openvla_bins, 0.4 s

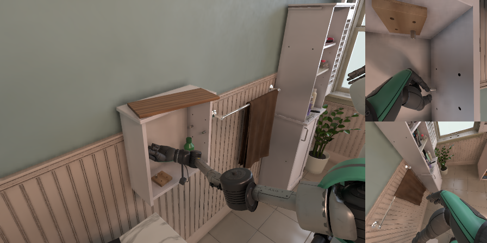R 722 -190 958, -76 39 53, 59 5 81, 96, tips 15 -12 123, 21 106 124, 4 106 125, -13 107 122, -28 104 102. L -166 125 944, -81 -39 -44, 55 -25 -80, 0, tips 15 -36 124, 16 -59 126, 6 -44 74, -10 -41 64, -22 -40 58. Camera 704, -2 -89 -45

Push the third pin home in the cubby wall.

129 128 128 128 128 128 255 128 128 128 128 128 128 128 128 128 128 128 128 128 128 128 123 130 120 128 128 128 0 128 128 128 128 129 127 128 128 128 128 129 129 129 129 129
